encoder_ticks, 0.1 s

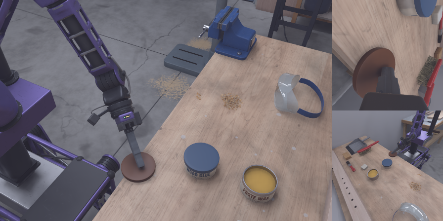R joints -39 28 -14 129 -93 37 59, 504 59 26, 62 -45 -64, 52 -37 77, 0. Torso joints 85. Camera 807 -361 746, -33 62 -71, 88 47 0
1599,2370,1886,3511,990,2468,2716,0,85

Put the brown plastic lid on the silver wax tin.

1601,2372,1887,3511,994,2463,2713,0,84
